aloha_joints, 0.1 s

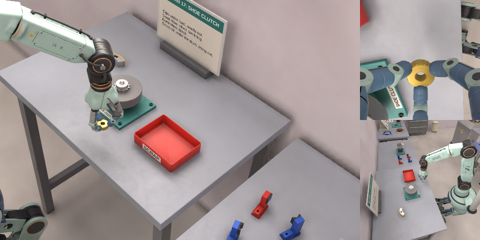R joints 10 0 113 3 56 -167, 373 -60 84, -1 1 -100, -91 41 1, 24, tips 0 -19 146, 17 11 145, -18 11 145. Torso joints 145. Base. Camera 37 -1048 1155, 37 60 -71, 88 -46 6
[0.169, -0.001, 1.981, 0.053, 0.972, -2.910, 0.17, 0.000, -0.019, 0.146, 0.017, 0.011, 0.145, -0.018, 0.011, 0.145, 0.145, 0.000, 0.000, 0.000]

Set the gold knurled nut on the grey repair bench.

[0.166, 0.046, 2.034, 0.046, 0.871, -2.851, 0.24, 0.000, 0.018, 0.118, -0.025, -0.015, 0.103, 0.025, -0.014, 0.103, 0.145, 0.000, 0.000, 0.000]
